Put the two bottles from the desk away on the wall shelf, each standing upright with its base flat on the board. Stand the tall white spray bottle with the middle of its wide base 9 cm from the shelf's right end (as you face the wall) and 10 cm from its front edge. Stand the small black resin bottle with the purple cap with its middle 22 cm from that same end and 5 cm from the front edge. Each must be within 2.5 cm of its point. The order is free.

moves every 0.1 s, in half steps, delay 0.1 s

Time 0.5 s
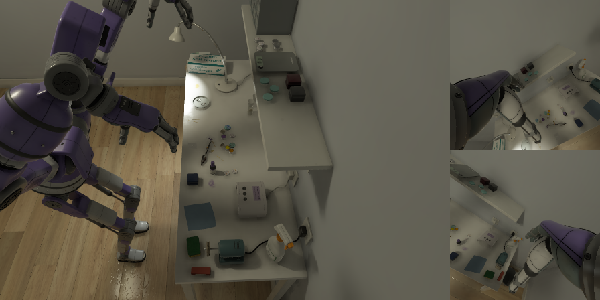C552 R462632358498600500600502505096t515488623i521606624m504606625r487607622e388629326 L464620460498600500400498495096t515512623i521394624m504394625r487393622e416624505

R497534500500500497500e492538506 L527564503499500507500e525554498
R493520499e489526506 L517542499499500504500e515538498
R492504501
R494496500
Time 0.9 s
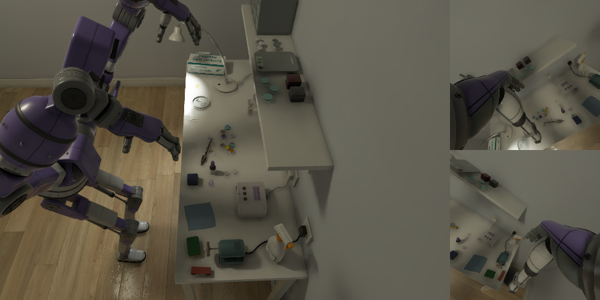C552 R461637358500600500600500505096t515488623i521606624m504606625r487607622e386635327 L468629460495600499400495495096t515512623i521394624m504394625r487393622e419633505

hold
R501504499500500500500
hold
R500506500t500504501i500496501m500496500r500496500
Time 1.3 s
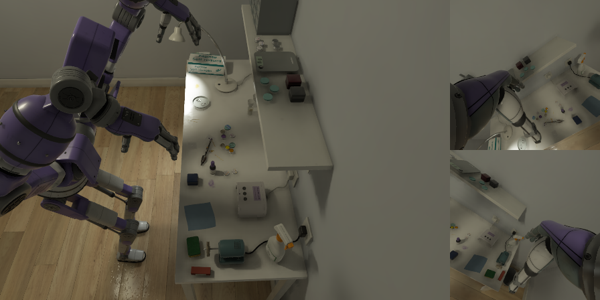C552 R461637358500600500600500505096t515488623i521606624m504606625r487607622e386635327 L468629460495600499400495495096t515512623i521394624m504394625r487393622e419632505

R500522503t500510501i500490501m500490500r500490500
R502544504503500500500t500511501i500488501m500488500r500488500
R503566505510500501500t500512500i500488500m500488500r500488500
R503588505516500500500t500503500i500499500m500499500r500494500
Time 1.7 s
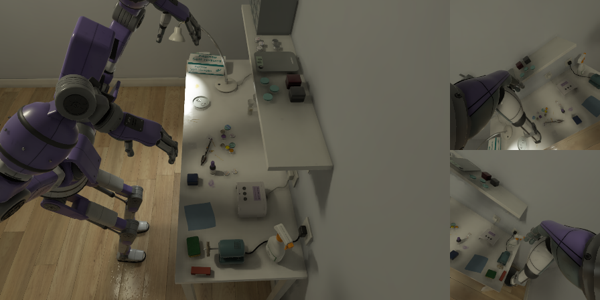C552 R461645359500600503600500505076t515501624i521592626m504593625r488593622e385640322 L468629460495600499400495495096t515512623i521394624m504394625r487393622e419632505

R503604505523500501500t500516500i500492500m500496500r500495500
R505614507528500501500t500504500i500497500m500496500
R506618508533500502500t500511500i500494500 L500500500
R506616511536498502500t500496500i500501500m500497500r500499500
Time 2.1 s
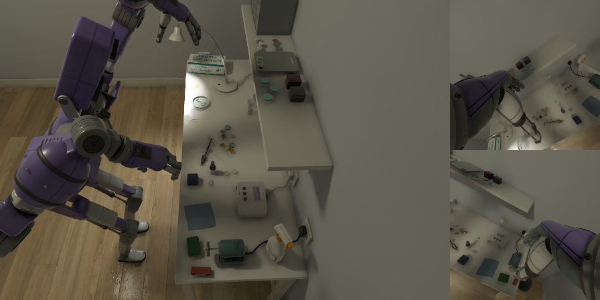C552 R462668361499598522600499505062t515510625i521586626m504589625r488589622e386659309 L468629460495600499400495495096t515512623i521394624m504394625r487393622e419632505

R508616518540498503500
R513614525540496503500
R519612533539496505500
R522610541539494505500
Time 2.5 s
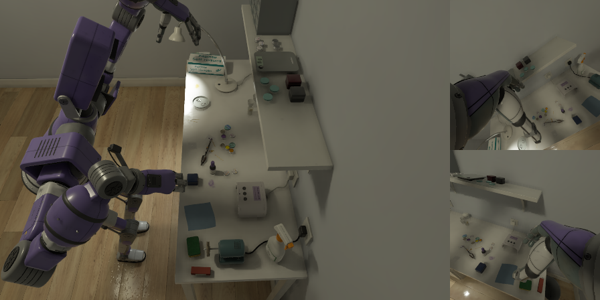C552 R464691367497588548600500507066t515507625i521587626m504587625r488588622e392691303 L468629460495600499400495495096t515512623i521394624m504394625r487393622e419632505

R524606545537494503500
R527602551533494502500
R529600555529494504500
R532598560524494503500
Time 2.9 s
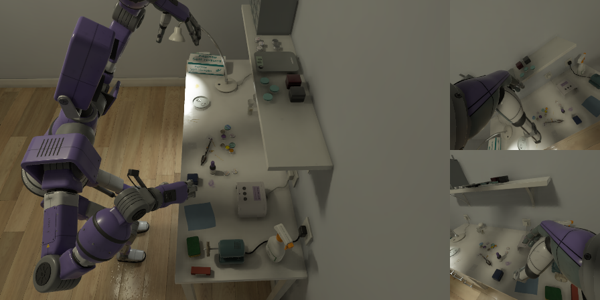C552 R470712378492573568599500512066t515506625i521588626m504587625r488588622e394714307 L468629460495600499400495495096t515512623i521394624m504394625r487393622e419632505

R535594563520494502500
R535586563513494501500
R537584567503494500500
R538582571496494499500
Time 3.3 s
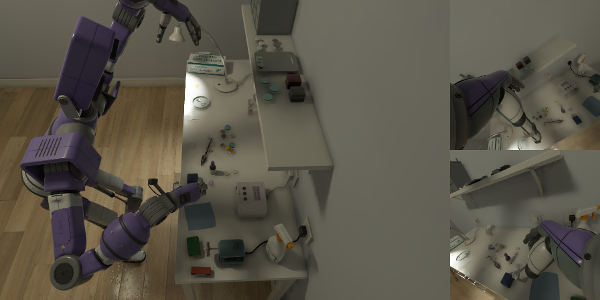C552 R477731392487566574598500517066t515506625i521588626m504587625r488588622e400726313 L468629460495600499400495495096t515512623i521394624m504394625r487393622e419632505

R542578577494494498500
R543576581493496499500
R543572584491496498500
R543568581491496498500
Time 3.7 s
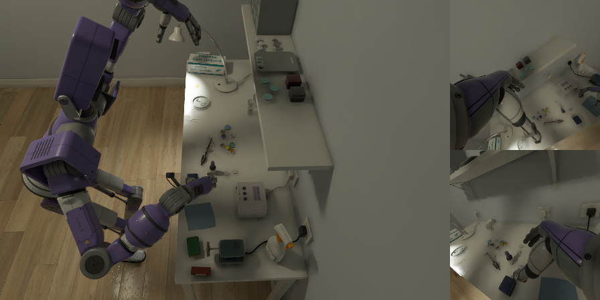C552 R485747409484569571598500522066t515506625i521588626m504587625r488588622e412738326 L468629460495600499400495495096t515512623i521394624m504394625r487393622e419632505

R545568582491496498500
R545570582491496498500
R542570577494498498500e535536579
R537570567494500498500
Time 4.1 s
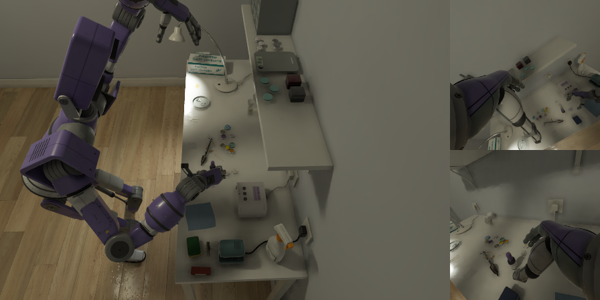C552 R494761427482572567597500526066t515506625i521588626m504587625r488588622e422746342 L468629460495600499400495495096t515512623i521394624m504394625r487393622e419632505

R530568556
R525556541
R520542526
R514528515
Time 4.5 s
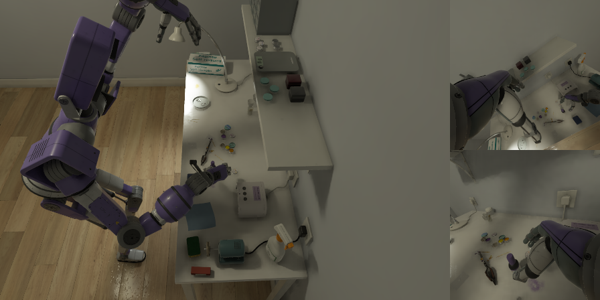C552 R499773437482573566597500526066t515506625i521588626m504587625r488588622e425750352 L468629460495600499400495495096t515512623i521394624m504394625r487393622e419632505

R506514505499500499500
hold
R501502499
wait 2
R496506504m500498500r500498500
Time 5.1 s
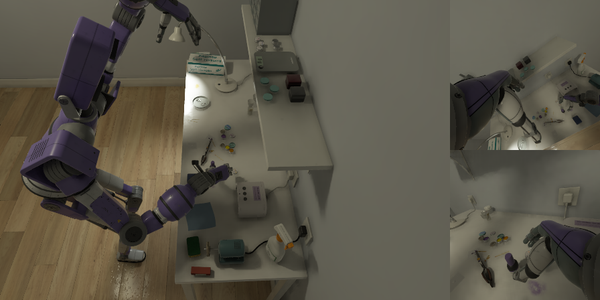C552 R500775438483574565597500526066t515506625i521588626m504587625r488588622e426750354 L468629460495600499400495495096t515512623i521394624m504394625r487393622e419632505

R491512510t500504500i500496500m500495500r500495500
R486524519m500495500r500495500
R485534526i500496500m500495500r500495500
R487540526t500504500i500496500m500495500r500495500
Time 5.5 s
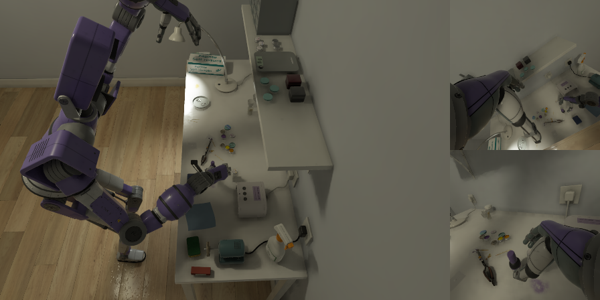C552 R497778440483574565597500526058t515510625i521584626m504582625r488583622e424752356 L468629460495600499400495495096t515512623i521394624m504394625r487393622e419632505

R491536522i500496500m500495500r500495500
R495528517t500504500i500496500m500495500r500495500
R497520513t500504500i500495500m500495500r500495500
Rt500504500i500495500m500495500r500495500
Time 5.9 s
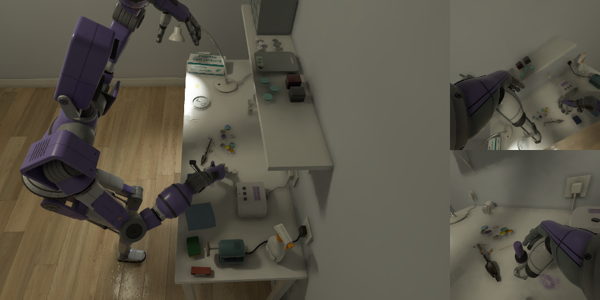C552 R496785445483574565597500526049t515514625i521579626m504576625r488577622e423754359 L468629460495600499400495495096t515512623i521394624m504394625r487393622e419632505

Rt500504500i500494500m500495500r500495500
R500500500t500504500i500494500m500495500r500495500
Rt500505500i500494500m500495500r500495500
Rt500505500i500494500m500495500r500495500
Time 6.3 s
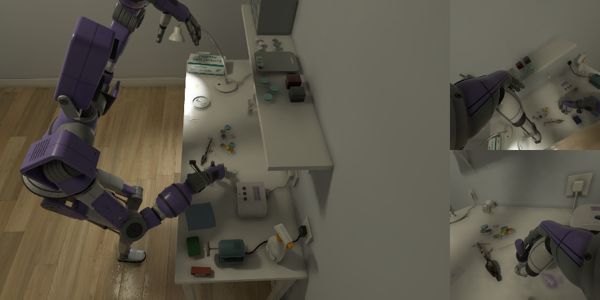C552 R496786445483574565597500526037t515519625i521572626m504570625r488570622e423754359 L468629460495600499400495495096t515512623i521394624m504394625r487393622e419632505

Rt500505500i500494500m500495500r500495500
Rt500506500i500493500m500495500r500495500
Rt500506500i500493500m500495500r500495500
Rt500501500i500493500m500499500r500495500
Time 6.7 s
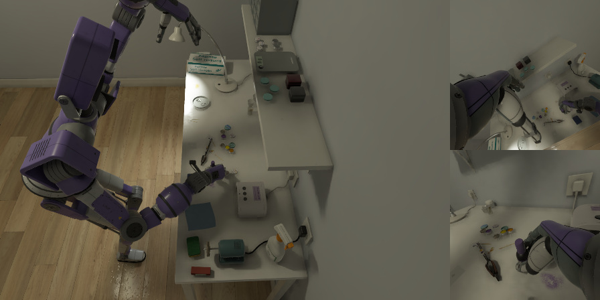C552 R496786445483574565597500526025t515524625i521564626m504564626r488564622e423754359 L468629460495600499400495495096t515512623i521394624m504394625r487393622e419632505

Rt500506499i500497499m500499499r500494500
Rt500511498i500496498m500498499r500496500
Rt500511497i500497498m500498499
R500498500t500511497i500494498m500496499r500498500
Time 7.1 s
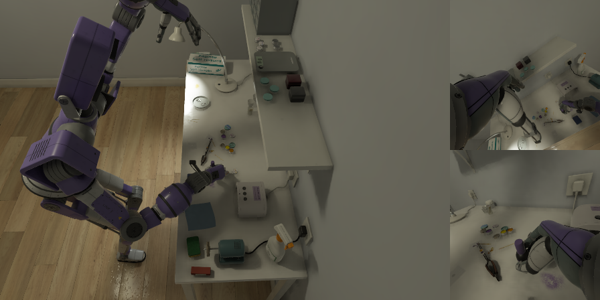C552 R496786445483574565597500526024t515525625i521563626m504564626r488558622e423754359 L468629460495600499400495495096t515512623i521394624m504394625r487393622e419632505

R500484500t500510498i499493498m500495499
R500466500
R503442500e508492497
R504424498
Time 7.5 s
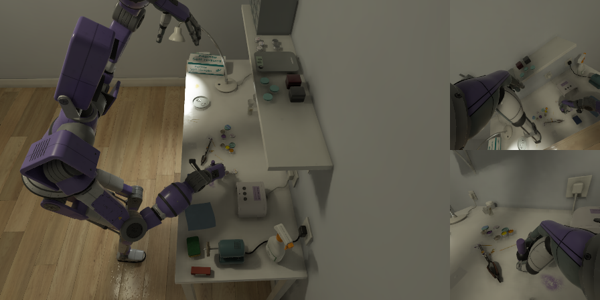C552 R496781445483574565597500526023t515525625i521563626m504563626r488556622e424754358 L468629460495600499400495495096t515512623i521394624m504394625r487393622e419632505

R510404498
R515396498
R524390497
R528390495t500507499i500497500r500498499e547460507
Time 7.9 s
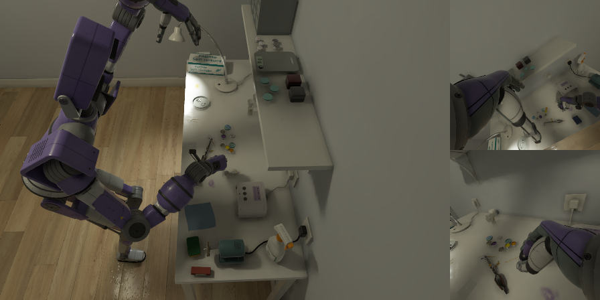C552 R498764445483574565597500525016t515529624i520559625m504561625r488556622e429749357 L468629460495600499400495495096t515512623i521394624m504394625r487393622e419632505

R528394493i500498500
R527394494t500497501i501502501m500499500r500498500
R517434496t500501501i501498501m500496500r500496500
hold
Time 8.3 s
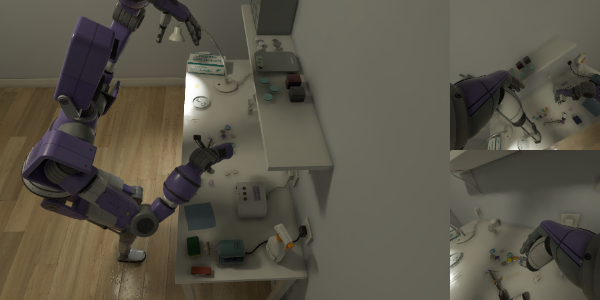C552 R504739444483574565597500526008t515534624i521557625m504558625r488554621e441738359 L468629460495600499400495495096t515512623i521394624m504394625r487393622e419632505

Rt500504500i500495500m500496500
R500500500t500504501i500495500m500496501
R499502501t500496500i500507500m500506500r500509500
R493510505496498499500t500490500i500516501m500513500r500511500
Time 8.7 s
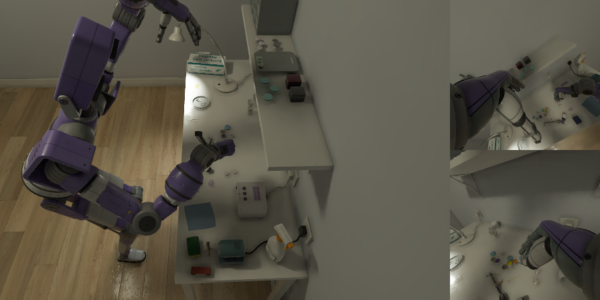C552 R504738444483574565597500526001t515538624i521553626m504554625r488551621e441738359 L468629460495600499400495495096t515512623i521394624m504394625r487393622e419632505

R488522508490494496500t500484500i500518500m500513500r500515500
R482530511483490495500t500483500i500518499m500516500r500515500
R480536514477488493500t500483500i500516499m500517500r500516501
R477536517474486490500r500513501
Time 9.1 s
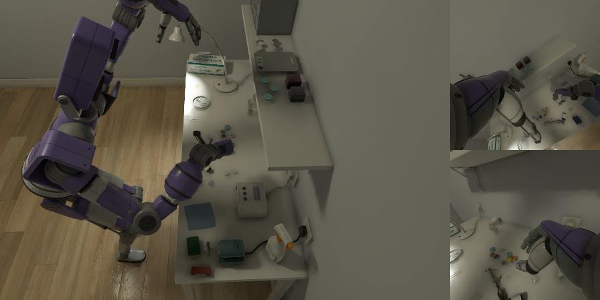C552 R501743445482580557595500530038t515520625i521574625m504573625r488570621e441738360 L468629460495600499400495495096t515512623i521394624m504394625r487393622e419632505

R476536519470484489500r500510500
R473532519468482488500
R473530519469482486500
R476526519471482485500
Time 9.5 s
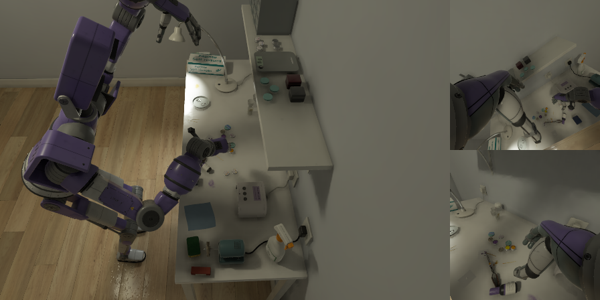C552 R497750448483590539592500540056t515511625i521582625m504582625r488582622e443736362 L468629460495600499400495495096t515512623i521394624m504394625r487393622e419632505

R476526519469482483500
R474526517471482482500
R474530517471482482500e506500524
R474530517471482482500
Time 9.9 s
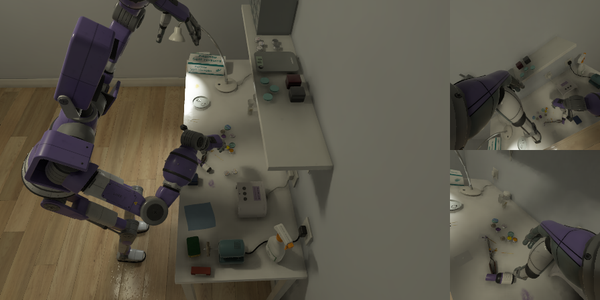C552 R491757451492599514585500553056t515511625i521583625m504582625r488583622e446734366 L468629460495600499400495495096t515512623i521394624m504394625r487393622e419632505

R474530517472482480500
R474532517473482479500e508490515
R474536517473482479500e515478510
R477538514476482479500e518474510
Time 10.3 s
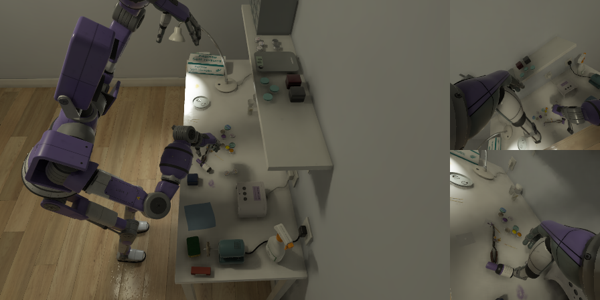C552 R486764454506600494577500564056t515511625i521583625m504582625r488583622e447732370 L468629460495600499400495495096t515512623i521394624m504394625r487393622e419632505

R478542513478482480500e516476512
R479542511482486481500e512480513
R484538510486488485500e509484514
R485534508488492489500
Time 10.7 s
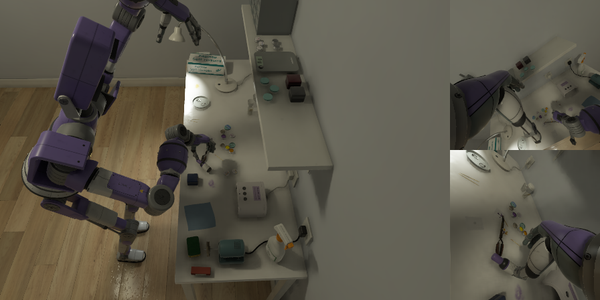C552 R482772456521596480570500572056t515511625i521583625m504582625r488583622e450728373 L468629460495600499400495495096t515512623i521394624m504394625r487393622e419632505

R490526505493494493500
R495514503e502498504
Re507490501
hold
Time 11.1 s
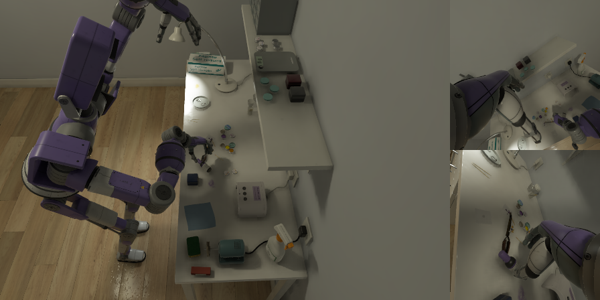C552 R481777457526594477567500574056t515511625i521583625m504582625r488583622e451727374 L468629460495600499400495495096t515512623i521394624m504394625r487393622e419632505

hold
hold
hold
R503510497
R504520493500502500500
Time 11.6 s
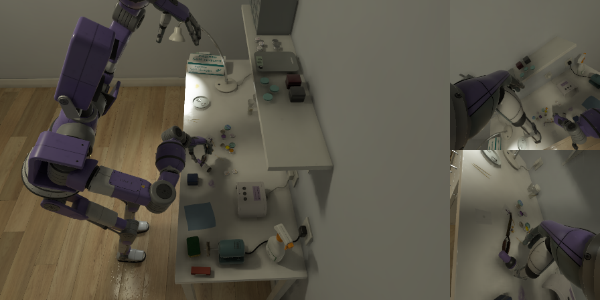C552 R481777457526594477567500575056t515511625i521583625m504582625r488583622e451727374 L468629460495600499400495495096t515512623i521394624m504394625r487393622e419633505

R508534488
R510544485
R510546485
R511540488
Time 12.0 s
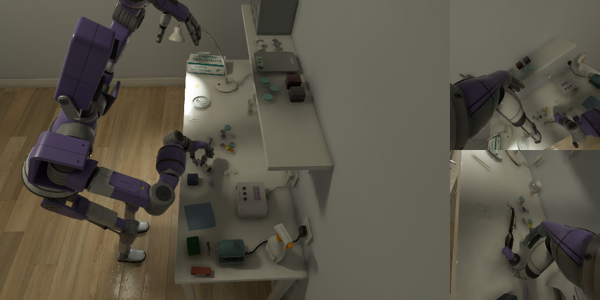C552 R482783455526594476567500574056t515511625i521583625m504582625r488583622e450730373 L468629460495600499400495495096t515512623i521394624m504394625r487393622e419633505

R509530492
R504518496
R501508499
hold
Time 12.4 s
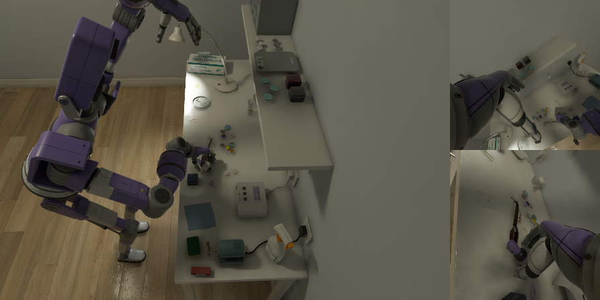C552 R484790453526594476567500574056t515511625i521583625m504582625r488583622e448732371 L468629460495600499400495495096t515512623i521394624m504394625r487393622e419633505

hold
R500500500
Rt500505500i500497500m500497500r500497500
R500502500t500507500i500495500m500495500r500495500
R500504500i500495500m500495500r500495500
Rt500504500i500495500m500495500r500495500
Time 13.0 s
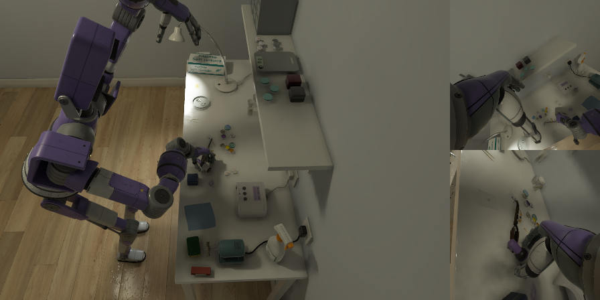C552 R484790453526594476567500574047t515516625i521579625m504578625r488579622e448732371 L468629460495600499400495495096t515512623i521394624m504394625r487393622e419633505

Rt500504500i500495500m500495500r500495500
Ri500495500m500495500r500495500
Rt499504500i500495500m500495500r500495500
Rt499504500i500495500m500495500r500495500
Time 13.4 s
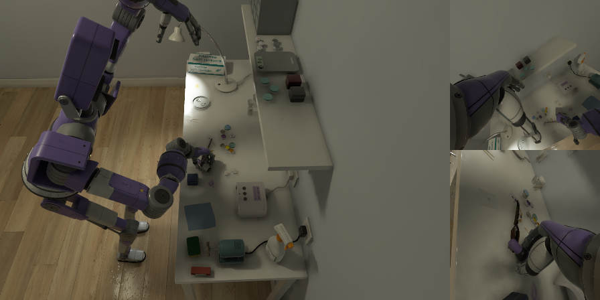C552 R484790453526594476567500574037t516521625i521573625m504572625r488573622e448732371 L468629460495600499400495495096t515512623i521394624m504394625r487393622e419633505

Rt500505500i500495500m500495500r500495500
Rt500505500i500495500m500495500r500495500
Rt500505500i500495500m500495500r500495500
Rt500500499i500495500m500499500r500495500
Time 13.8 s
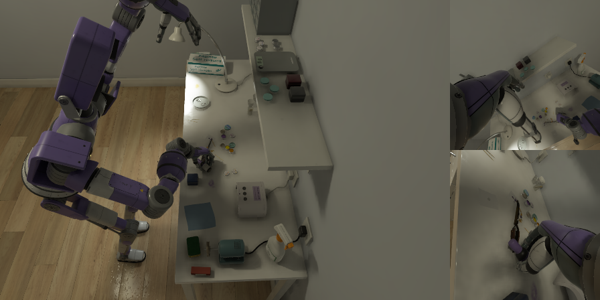C552 R484790453526594476567500574027t515525625i521567625m504567625r488567622e448732371 L468629460495600499400495495096t515512623i521394624m504394625r487393622e419633505

Rt500504499i500499499m500499499r500495500
Rt501510498i499497499m500498499r500496500
Rt501516496i499495498m500496498
Rt501516496i500492498m500495499r500498499
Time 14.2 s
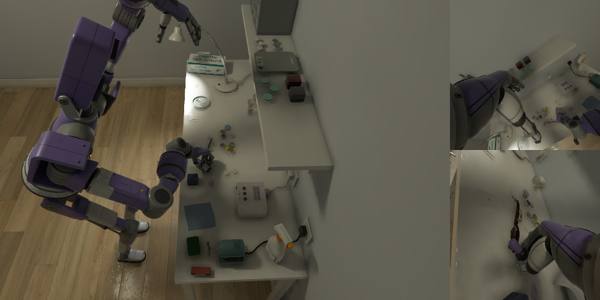C552 R484790453526594476567500574024t515526624i521566625m504566625r488561622e448732371 L468629460495600499400495495096t515512623i521394624m504394625r487393622e419633505

Rr500497499
hold
Ri499492498m500495498
R500498500t500514496
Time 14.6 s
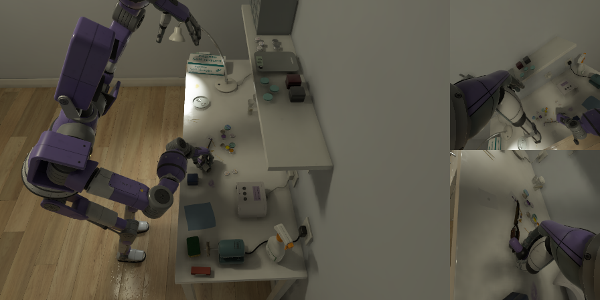C552 R484790453526594476567500574023t516527624i521565625m504566626r487560621e448732371 L468629460495600499400495495096t515512623i521394624m504394625r487393622e419633505

R500484500
R501464499
R504440498501502501500
R505420497503504503500
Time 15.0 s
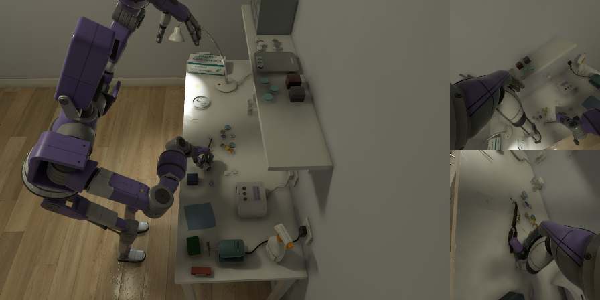C552 R484785452526594477567500574023t516527624i521565625m504566625r487560621e450729371 L468629460495600499400495495096t515512623i521394624m504394625r487393622e419633505

R512402495508506509500
R522392493514510515500e516456482
R532386488518514519500e514456481
R536390486521514521500t499514497
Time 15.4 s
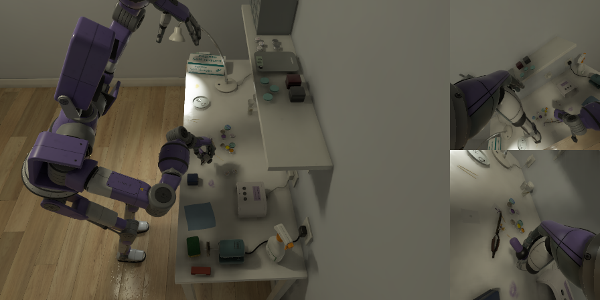C552 R487765452518597483572499570023t516527624i521565625m504566625r487560621e453720367 L468629460495600499400495495096t515512623i521394624m504394625r487393622e419632505

R536394486524516524500
R536398484527518524500
R533404484528518522500
R529408485530518521500
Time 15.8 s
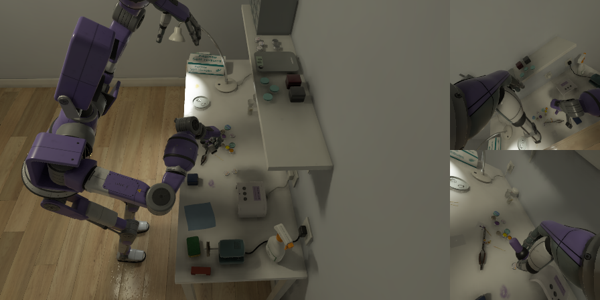C552 R494743449500600500579500561023t515527625i521565625m504565625r487560621e455711363 L468629460495600499400495495096t515512623i521394624m504394625r487393622e419633505

R526410486530518521500
R523414486528516520500
R520416486529516518500t498514496
R519418485531518517500
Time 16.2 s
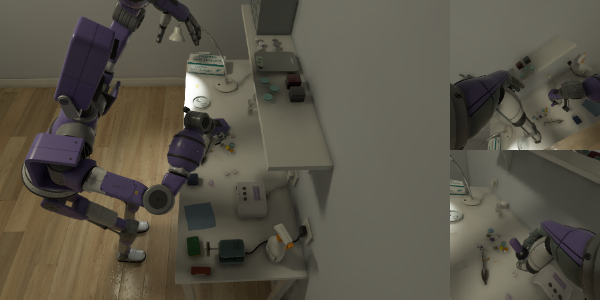C552 R499724447487597522586500551023t515527625i521565625m504565625r487560621e456706360 L468629460495600499400495495096t515512623i521394624m504394625r487393622e419633505

R519418485532520515500
R518418486532518515500e498494493
R518418486533518514500
R518420486533518514500
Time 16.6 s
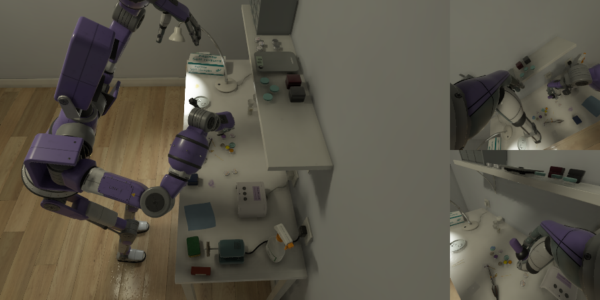C552 R502706445481587545592500539023t515527625i521565625m503566625r487560622e455704358 L468629460495600499400495495096t515512623i521394624m504394625r487393622e419632505

R519418485532520512500
R520416483533520511500
R526416483535520509500
R530416481533520508500
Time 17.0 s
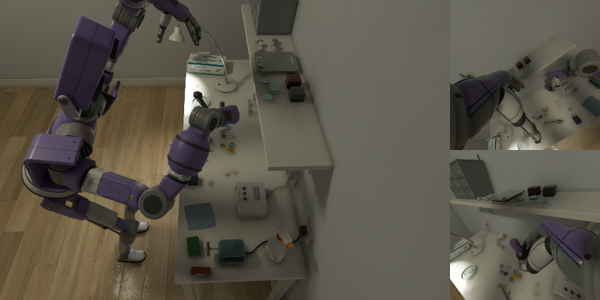C552 R506688442482572567597500525023t514527625i521565625m503566625r487560622e455701356 L468629460495600499400495495096t515512623i521394624m504394625r487393622e419632505

R540412479533520505500
R548414479531520504500
R565418475531520504500
R578432472527520503500
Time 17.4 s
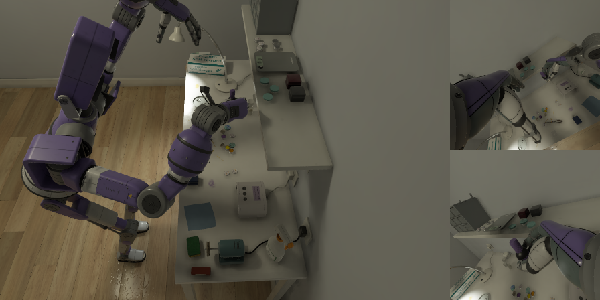C552 R516669438491553584599500511023t514527625i521565625m503566625r487560622e456696358 L468629460495600499400495495096t515512623i521394624m504394625r487393622e419632505

R592450472518518500500
R599464470511518499500
R596482473506516500500
R586498478503512500500
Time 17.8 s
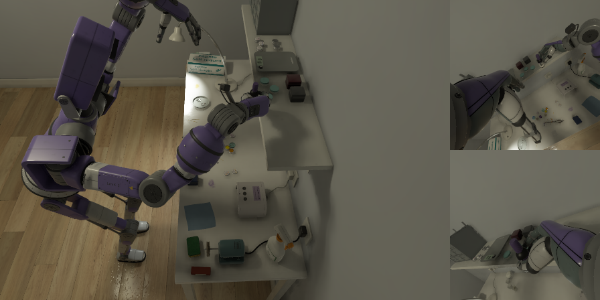C552 R535659432501542591600500499023t514527625i521565625m503566625r487560622e458686365 L468629460495600499400495495096t515512623i521394624m504394625r487393622e419632505

R567516484500510500500
R547530489499508499500
R525534493
R510528498
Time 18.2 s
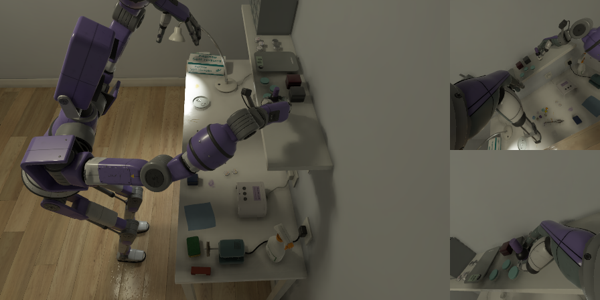C552 R548662429506541591600500494023t514527625i521565625m503566625r487560622e459683370 L468629460495600499400495495096t515512623i521394624m504394625r487393622e419632505

R503516500
R500506500500502500500
hold
hold
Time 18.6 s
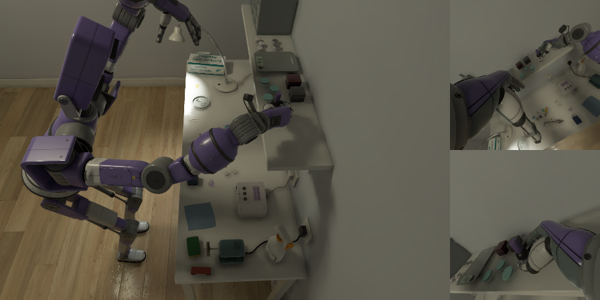C552 R549665429507541591600500492023t514527625i521565625m503566625r487560622e459685370 L468629460495600499400495495096t515512623i521394624m504394625r487393622e419632505

R501502501499500499500
R503502503497500497500
R502502504493500496500
R502502504491500495500
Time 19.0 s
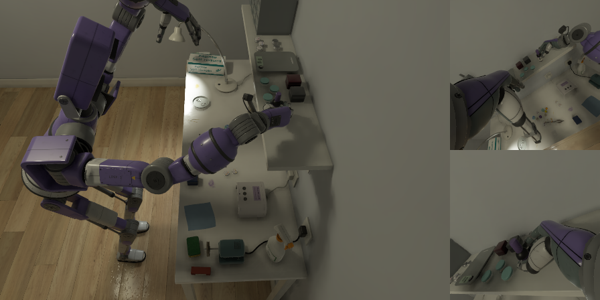C552 R549666429507543590600499492023t514527625i521565625m503566625r487560622e459685370 L468629460495600499400495495096t515512623i521394624m504394625r487393622e419632505

R500502503493500496500
R501502501494500498500
hold
hold
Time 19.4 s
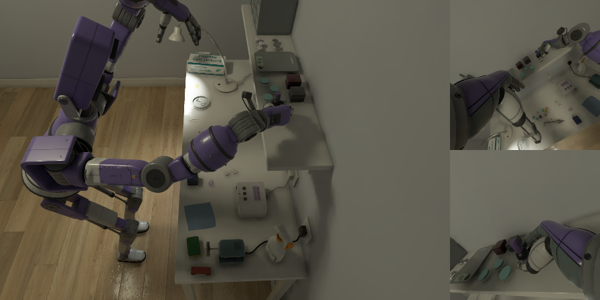C552 R549666430509547588600496493023t514527625i521565625m503566625r487560622e459684371 L468629460495600499400495495096t515512623i521394624m504394625r487393622e419632505

hold
R500502500
R500508500
R500512500
R500512500
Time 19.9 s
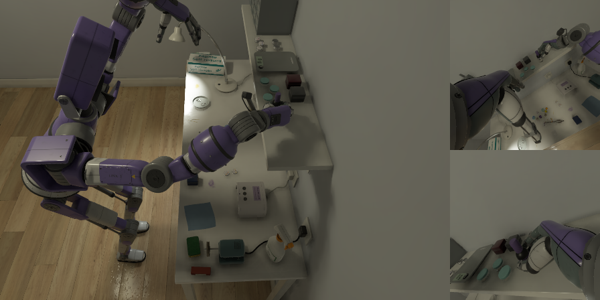C552 R549668430509547588600496492023t514527625i521565625m503566625r487560622e459685370 L468629460495600499400495495096t515512623i521394624m504394625r487393622e419632505

R500512500
R500512500
R500498500
R501498501
